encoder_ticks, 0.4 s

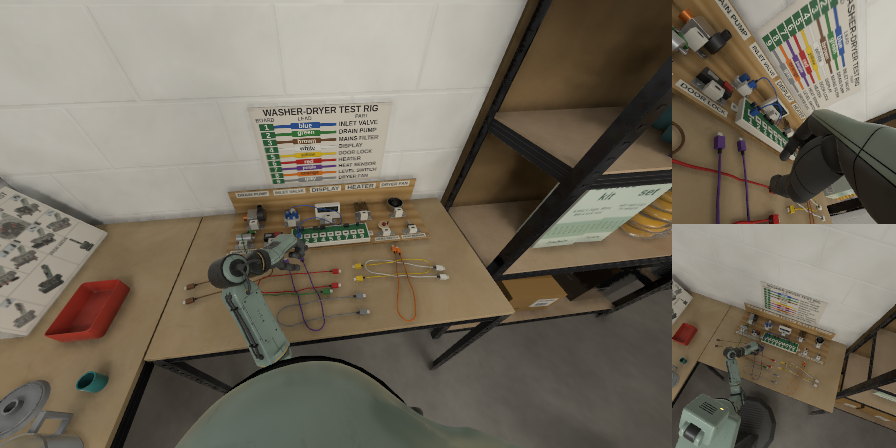R joints -19 12 123 -57 -102 18, 560 -30 928, 1 -47 -88, 80 -52 29, 14, tips 19 33 149, 20 80 150, 8 53 90, -13 49 80. Torso joints 565. Base. Head -17 46. Camera 107 -24 1547, 67 -20 -72, -29 -96 0
1828,2181,3447,1404,887,2253,14,19,33,149,20,80,150,8,53,90,-13,49,80,565,0,0,2048,1855,2570

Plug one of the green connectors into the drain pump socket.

1853,2049,3538,1442,940,1934,14,19,33,149,20,79,150,8,53,90,-13,49,80,565,0,0,2048,1855,2570
